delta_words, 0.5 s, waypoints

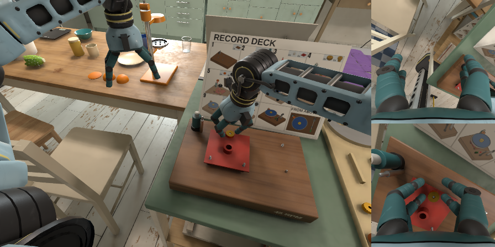R 129 405 377, -5 98 20, 97 0 25, 31, tips 19 -23 131, 19 24 131, -19 24 131, -19 -24 131. L -150 277 459, -1 100 0, 95 1 32, 112, tips 19 66 131, 19 -66 131, -19 -66 131, -19 66 131. Base. Camera 491, 0 72 70, 100 0 0

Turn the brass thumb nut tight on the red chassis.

R left 9 down 3 near 5 ccw 38 close 1t500500500i500500499m500500500r500500500 L tipaway 0i500500500 B500500500
